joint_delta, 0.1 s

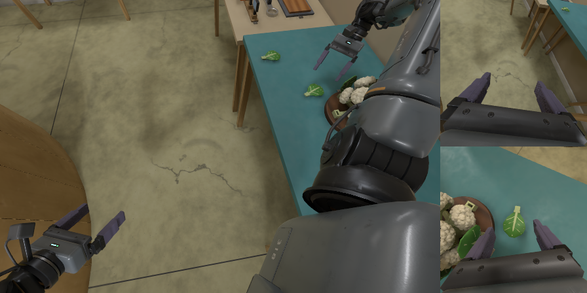R joints -2 116 -89 66 38 79 -135, 108 -741 87, 9 52 -85, 99 -17 0, 81. L joints 48 45 -39 119 -71 -4 -103, 464 69 126, 20 -72 -66, -94 -33 7, 94. Torso joints 318. Base. Camera 190 -52 609, 21 -36 -91, -87 -50 0

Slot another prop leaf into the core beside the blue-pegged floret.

R481496503504511493487500 B500500500
